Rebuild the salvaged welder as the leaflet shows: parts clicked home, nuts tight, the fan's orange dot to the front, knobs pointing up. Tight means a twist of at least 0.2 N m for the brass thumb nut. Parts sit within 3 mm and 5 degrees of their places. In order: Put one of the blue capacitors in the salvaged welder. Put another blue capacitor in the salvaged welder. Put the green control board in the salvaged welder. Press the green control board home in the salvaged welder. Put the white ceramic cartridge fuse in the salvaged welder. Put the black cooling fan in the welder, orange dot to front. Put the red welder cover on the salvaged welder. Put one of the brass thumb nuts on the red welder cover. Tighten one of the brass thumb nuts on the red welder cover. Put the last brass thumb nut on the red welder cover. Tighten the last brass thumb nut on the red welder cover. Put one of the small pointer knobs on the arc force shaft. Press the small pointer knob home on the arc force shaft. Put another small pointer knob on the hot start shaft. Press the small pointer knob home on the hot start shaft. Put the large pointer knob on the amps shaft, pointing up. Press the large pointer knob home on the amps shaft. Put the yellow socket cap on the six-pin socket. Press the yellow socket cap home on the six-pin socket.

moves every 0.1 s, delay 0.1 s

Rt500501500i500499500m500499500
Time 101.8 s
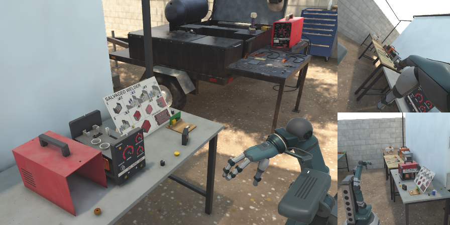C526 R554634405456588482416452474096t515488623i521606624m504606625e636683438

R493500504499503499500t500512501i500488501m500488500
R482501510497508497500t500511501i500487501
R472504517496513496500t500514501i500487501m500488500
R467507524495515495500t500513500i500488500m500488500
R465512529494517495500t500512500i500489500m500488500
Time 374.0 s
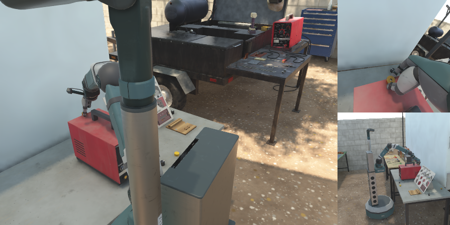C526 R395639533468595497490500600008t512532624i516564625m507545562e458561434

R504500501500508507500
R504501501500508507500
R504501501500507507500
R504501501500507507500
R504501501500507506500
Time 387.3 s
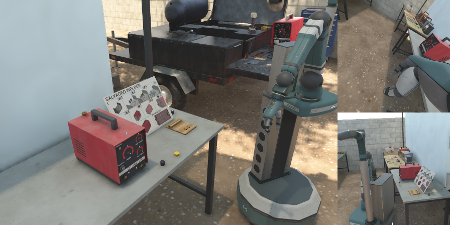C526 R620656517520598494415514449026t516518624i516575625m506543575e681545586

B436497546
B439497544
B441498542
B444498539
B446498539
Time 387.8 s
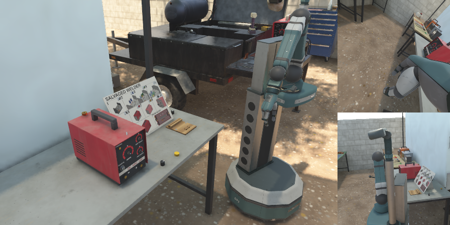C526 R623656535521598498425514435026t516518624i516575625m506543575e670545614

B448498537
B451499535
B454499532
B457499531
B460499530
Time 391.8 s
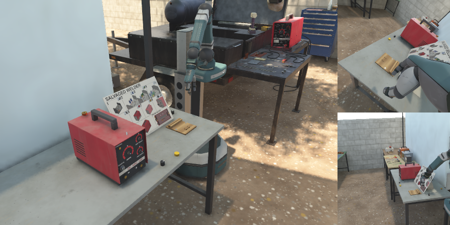C526 R534656636520598503443514419026t516518624i516575625m506543575e561545724

hold
R501506515503500500500 B500500500
R501513530507499499500
R498517543508500499500
R492518548508502499500
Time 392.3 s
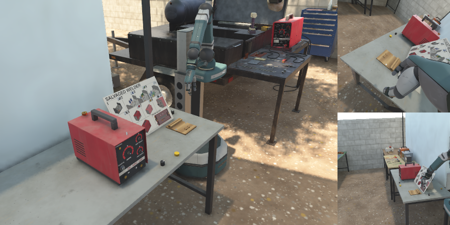C526 R535659642521597507444518419026t516518624i516575625m506543575e562545725

R480514546504505501500
R467508540499509503500
R456501531494512505500
R449496523491514507500
R445493518490514509500
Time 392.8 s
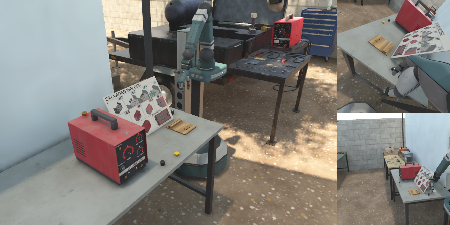C526 R525665662520598509436520426026t516518624i516575625m506543575e562543733

R443493517490514510500
R443493517490513511500
R442492517490513512500
R442492517491512513500
R442493516491511513500
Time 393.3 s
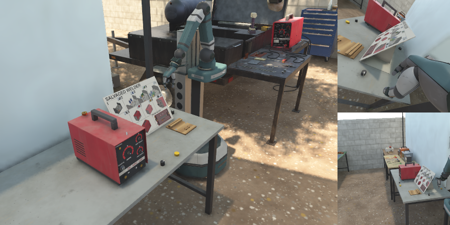C526 R494661670501599486417494445026t516518624i516575625m506543575e558544734

R441496512493510512500
R441501507496508510500
R442509497500504506500
R445518486504500501500
R451526476508497496500
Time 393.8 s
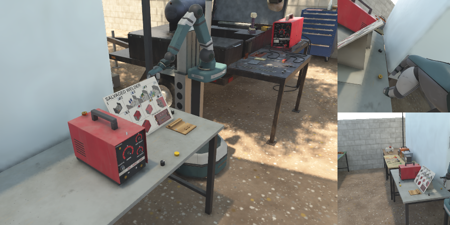C526 R467660674483596478412475459026t516518624i516575625m506543575e543548728

R457530470510495493500
R463529469511494492500
R468527471510494492500
R474522476508495494500
R480517481505496496500
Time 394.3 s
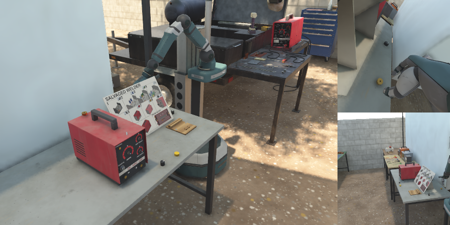C526 R444675660496600495414494449026t516518624i516575625m506543575e522564715

R489509489503498498500
hold
hold
hold
R501509500
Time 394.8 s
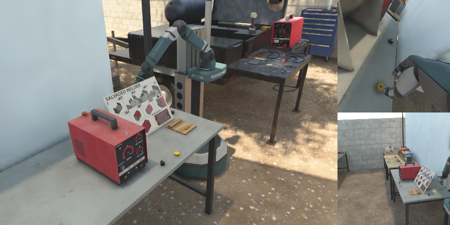C526 R438680655500600500416500445026t516518624i516575625m506543575e517570711

R501517501
R501521502
R501521502
R501520501
R501519501
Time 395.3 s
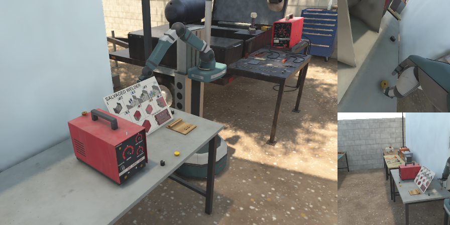C526 R439688656500600500416500445026t516518624i516575625m506543575e514574709

R501516501
R500512500
R500508500
R500505500
hold
